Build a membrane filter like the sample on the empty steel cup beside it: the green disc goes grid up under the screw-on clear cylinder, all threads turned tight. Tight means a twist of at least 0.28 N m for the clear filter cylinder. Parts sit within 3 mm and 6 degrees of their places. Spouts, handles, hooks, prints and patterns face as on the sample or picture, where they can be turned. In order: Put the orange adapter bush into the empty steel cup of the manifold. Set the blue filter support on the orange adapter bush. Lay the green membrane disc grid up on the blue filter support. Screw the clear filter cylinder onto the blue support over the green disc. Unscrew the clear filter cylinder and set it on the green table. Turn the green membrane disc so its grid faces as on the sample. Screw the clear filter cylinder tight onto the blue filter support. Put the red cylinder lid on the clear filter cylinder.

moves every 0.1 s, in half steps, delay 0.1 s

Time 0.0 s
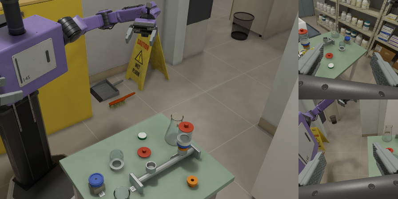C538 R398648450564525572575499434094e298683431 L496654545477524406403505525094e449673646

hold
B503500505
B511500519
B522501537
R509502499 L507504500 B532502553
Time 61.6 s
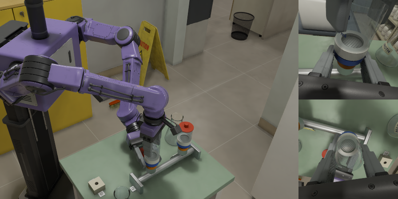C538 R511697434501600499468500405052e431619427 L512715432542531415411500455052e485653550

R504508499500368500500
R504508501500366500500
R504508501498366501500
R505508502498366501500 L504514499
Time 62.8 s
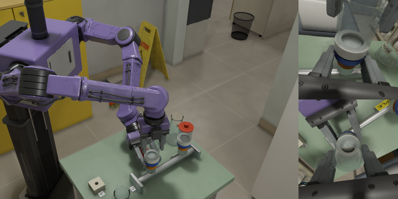C538 R511697434501600500586500551052e430624422 L512715432542530415410500455052e485654550

R502508499500410500500
R500508500501452502500
R500504500
R500500500
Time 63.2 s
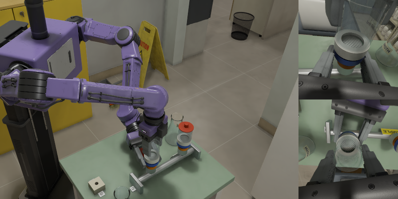C538 R511697434501600499560500580052e430625421 L512715432542531415410500455052e485653550

R500494500
R500488500
R500482500
R502482499
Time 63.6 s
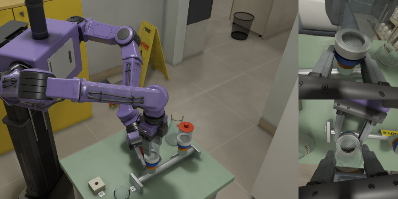C538 R511695434501600500560500580052e429624421 L512715432542531415410500455052e485653550

R504488499
hold
hold
hold
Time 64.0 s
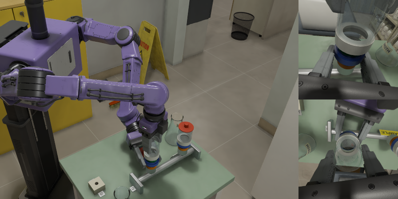C538 R511693434501600500560500580052e429624421 L512715432542531415410500455052e485653550

R503496497
R503492497
R503492497
hold
hold
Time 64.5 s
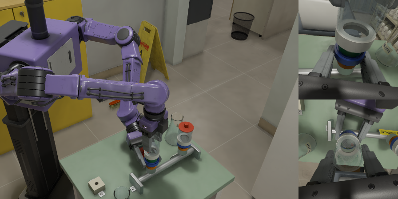C538 R511692434501600500560500580052e429623422 L512715432542531415410500455052e485653550

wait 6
L502508499500502500500
L502506499
L502504499
L502504499500500500524
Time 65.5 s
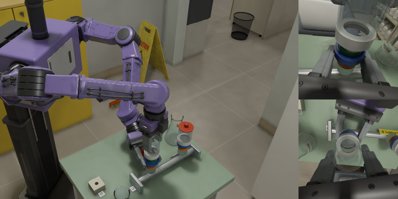C538 R511692434501600500560500580052e429623422 L512715432542531415410500456052e485653550

hold
hold
hold
hold
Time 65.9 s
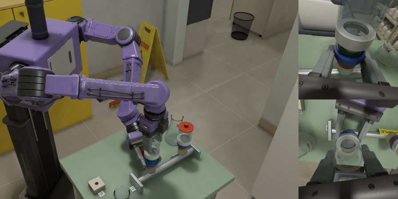C538 R511692434501600500560500580052e429623422 L512715432542531415410500456076e485653550

hold
L497498503
L489492518
L481486538
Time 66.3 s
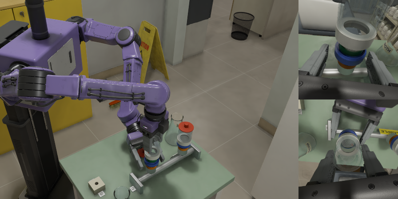C538 R511692434501600500560500580052e429623422 L511715434542531415410500456076e485653550

L471480558500506500500e519462550
L465476571500514500500e526464569
L464476575500526500500e532476595
L468478574498538501500e536502612
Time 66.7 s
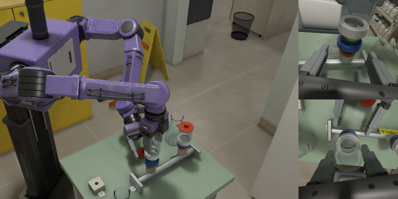C538 R511692434501600500560500580052e429623422 L506711444536531412408500462076e489647561

L474482572498546501500e537534627
L476486574498550501500
L479486575500550500500
L480488577500550500500
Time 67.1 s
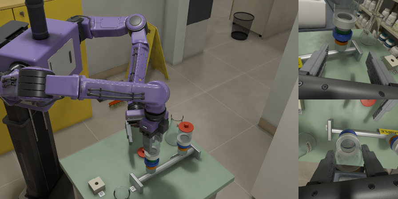C538 R512692434501600500560500580052e429623422 L502708456511530405401499488076e495654583

L485490575499546498500
L490494569499540498500
L496496550499528498500
hold
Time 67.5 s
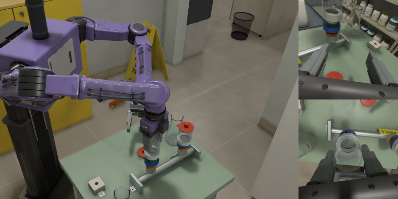C538 R512692434501600500560500580052e429623422 L500706467489531405401500512076e493673600

hold
hold
hold
hold
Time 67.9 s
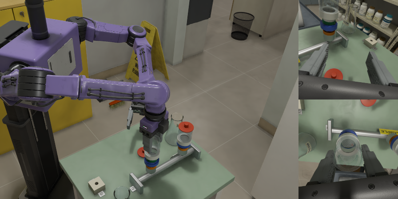C538 R511692434501600500560500580052e429623422 L499706468486530406401500514076e492675601

hold
hold
L498500501
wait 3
R489486504
R474476511
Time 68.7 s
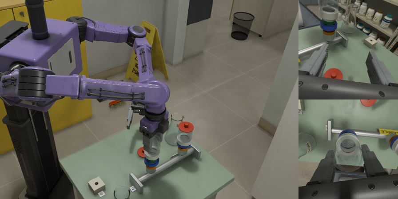C538 R511692434500600500560500580052e429623422 L499706468486530406401500514076e492675601

R443486524e454474484
R412510538
R392538547
R385556548501500502500
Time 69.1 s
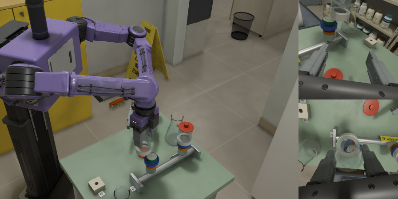C538 R499692439501600499560500580052e419619417 L499706468486530406401500515076e492675601

R393578545
R406594540
R429610533
R451616523501500502500
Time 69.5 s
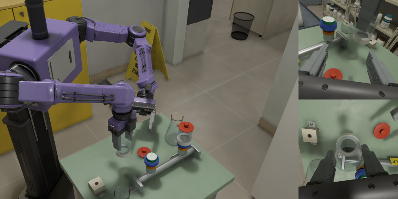C538 R482707446500600499560500580052e412623411 L499706468486530406401500514076e492675601

R473604513
R487584506
R496558501
R498538501
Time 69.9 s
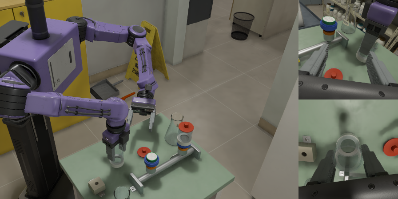C538 R479723448499600500560501580052e416628409 L499706468486530406401500514076e492675601

R500524500
R500520500
hold
hold
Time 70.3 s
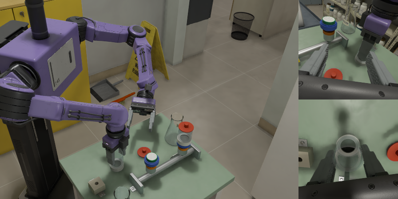C538 R479726448500600500560500580052e417629409 L499706468486530406401500514076e492675601

R500504500
hold
hold
R500504500500500500513
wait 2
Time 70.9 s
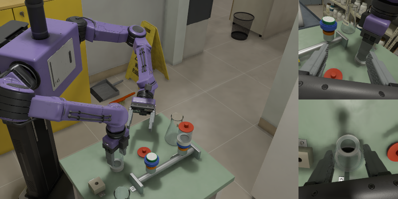C538 R479727447500600500560500580065e417630409 L499706468486530406401500514076e492675601

hold
R498488501
R500468500
R500452500500504500500
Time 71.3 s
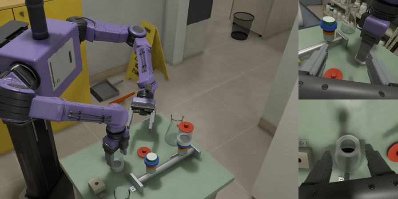C538 R479725448500600500560500580065e417629409 L499706468486530406401500514076e492675601

R502446499500512500500
R502450499500532500500e484476508
R504456499500554500500
R508460497498574501500
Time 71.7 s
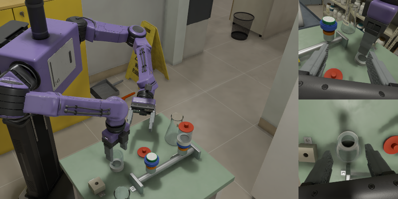C538 R479717447500600500568500573065e413625410 L499706468486530406401500514076e492675601

R513462494501586502500
R518462492500592500488
R524466490500594500500
R528468488500594500500
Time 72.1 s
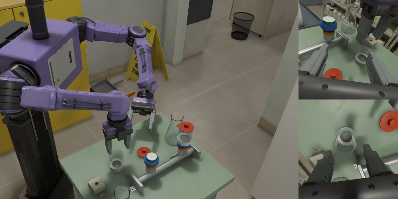C538 R482710446500600500597501524053e413623411 L499706468486530406401500514076e492675601

R532472487500594500500
R533476487500594500500
R535480486500594500500
R535482484500596500500
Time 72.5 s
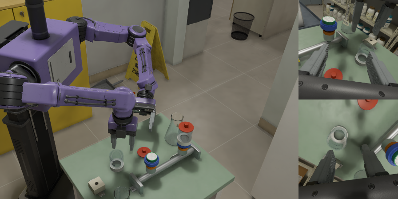C538 R487706444499600500597501475053e415622413 L499706468486530406401500514076e492675601

R537484483500594500500e521490518
R537486483498594501500
R538488483498594501500
R538488483498594501500
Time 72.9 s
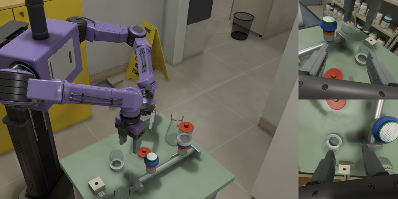C538 R493703441499600500569501427053e419620416 L499706468486530406401500514076e492675601

R538488483499594498500
R538488483499594498500
R538490483499594498500
R538490483500596500500
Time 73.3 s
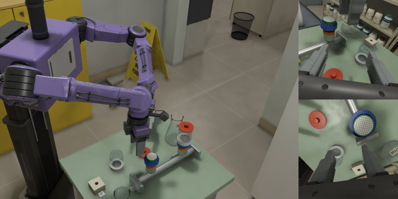C538 R500701438499600500519501402053e423620419 L499706468486530406401500514076e492675601

R539490485498596501500
R538490483498594501500
R539490485498594501500e528498526
R537490483499586498500e525498525
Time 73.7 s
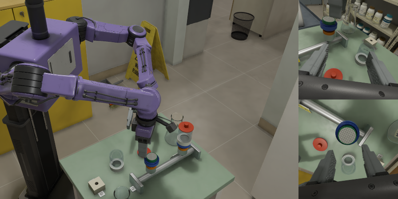C538 R506700435499600500463500407053e428621423 L499706468486530406401500514076e492675601

R530492488499572498500
R520492491499550498500
R511496494500528500500
hold
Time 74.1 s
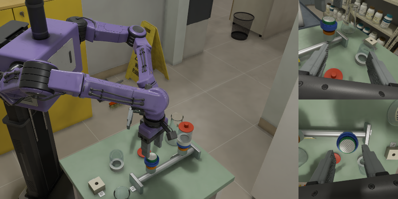C538 R511698433500600500430500429053e431621426 L499706468486530406401500514076e492675601

hold
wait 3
R499498503
R497496503
hold
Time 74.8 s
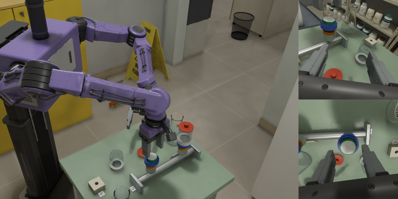C538 R512698433499600501428500431053e431621426 L499706468486530406401500514076e492675601

hold
hold
R498514501
R498528501498500501500
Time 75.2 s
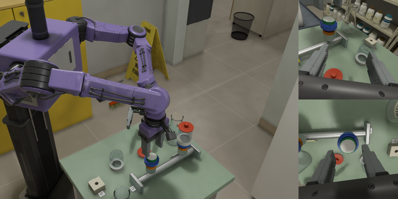C538 R511699434499600501428500431053e431621426 L499706468486530406401500514076e492675601

R499542503
R499548503
R499544503499500498500
R500534500
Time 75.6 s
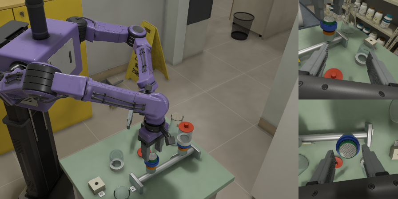C538 R511706434500600500428499431053e433623425 L499706468486530406401500514076e492675601

hold
R498508501
hold
R500500500500500500485
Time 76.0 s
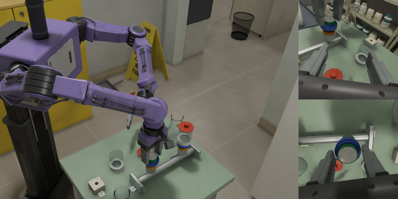C538 R511708434500600500428500431053e433624424 L499706468486530406401500514076e492675601

hold
hold
hold
hold
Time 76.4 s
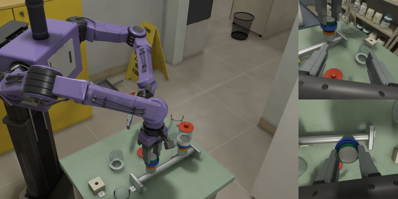C538 R511708434500600500428500431038e433624424 L499706468486530406401500514076e492675601

hold
R500498500500498500500
R500498500500488500500
R500498500500476500500
R500500500500468500500
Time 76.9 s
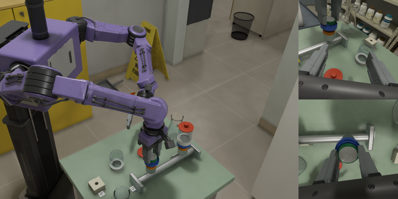C538 R511708434500600500432500427038e433624424 L499706468486530406401500514076e492675601

R500500500500464500500
R500500500500462500500
R500500500500462500500
R500500500500462500500
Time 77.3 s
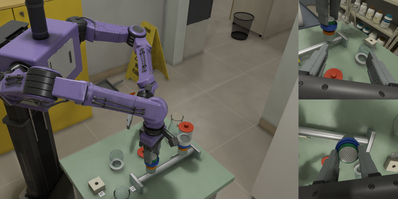C538 R511708434500600500450500414038e433625423 L499706468486530406401500514076e492675601

R500500500500462500500
R500500500500462500500
R500500500500462500500
R500500500500464500500
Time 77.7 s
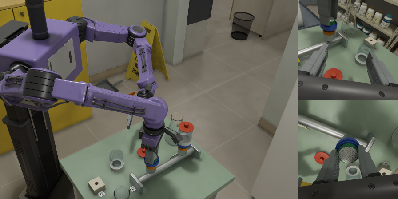C538 R511708434500600500473500404038e432626423 L499706468486530406401500514076e492675601

R500500500500466500500
R500500500500476500500
hold
hold
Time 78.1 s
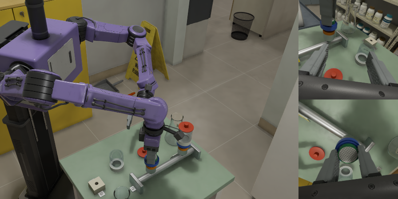C538 R511708434500600500486500401038e432626422 L499706468486530406401500514076e492675601

R498500501
hold
hold
R500500500
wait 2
R500500500500500500513
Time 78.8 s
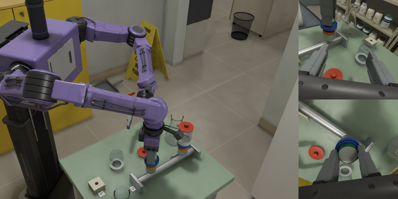C538 R511708434500600500486500401038e432626422 L499706468486530406401500514076e492675601

hold
hold
hold
R500490500
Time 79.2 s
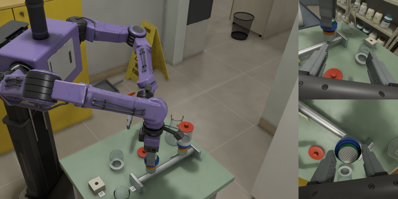C538 R511708434500600500486500401051e432626422 L499706468486530406401500514076e492675601

R501472502
R499460503500488500521
R495462504500470500500
R485470505501442502500
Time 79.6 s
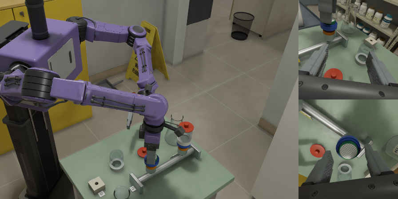C538 R511703434500600500493500400072e431624423 L499706468486530406401500514076e492675601

R472478512501416502500e477484493
R461486515501396502500
R454492520500386500500
R452498521500380500500
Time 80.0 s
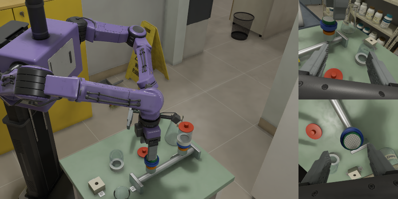C538 R505700436500600500546500411072e426622420 L499706468486530406401500514076e492675601

R451502523500378500500
R450506521501378502500
R451508523501378502500
R451508523501378502500
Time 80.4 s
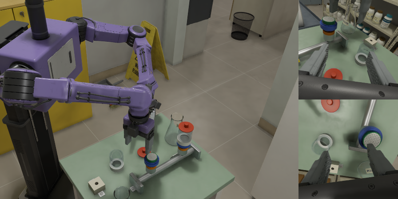C538 R497701440500600500593500464072e420622416 L499706468486530406401500514076e492675601

R453510522500376500500e471498482
R452512521500376500500
R452514521501376502500
R452516521501378502500
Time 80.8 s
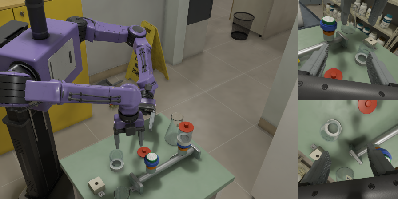C538 R488703444500600500589500545072e415622413 L499706468486530406401500514076e492675601

R452518521501378502500
R456522519500380500500
R462528517500384500500
R470530512500396500500
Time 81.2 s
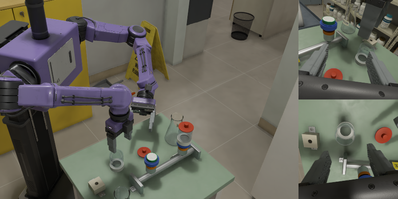C538 R480707447500600500539500592072e411624410 L499706468486530406401500514076e492675601

R482528508499416503500
R491522505499444503500
R497512503500470500500
R498504501500488500500
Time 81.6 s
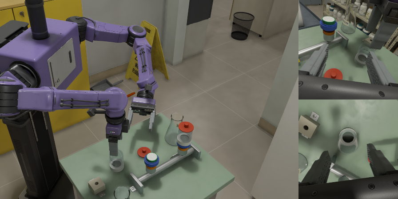C538 R479711448500600500507500600072e411625409 L499706468486530406401500514076e492675601

hold
hold
R500500500
R500504500
R500518500
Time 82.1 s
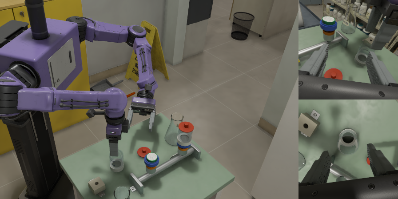C538 R478711448500600499506501600072e411625409 L499706468486530406401500514076e492675601

R500538500
R500562500
R499574498502502499500
R499568498
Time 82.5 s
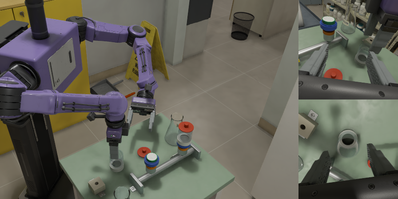C538 R478720448500600500507500600072e414628408 L499706468486530406401500514076e492675601

R499552498
R500530500
hold
hold
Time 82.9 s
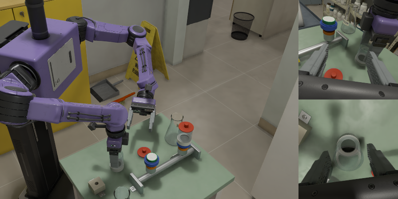C538 R478726448500600500507500600072e417631408 L499706468486530406401500514076e492675601

R500500500500500500474
hold
hold
hold
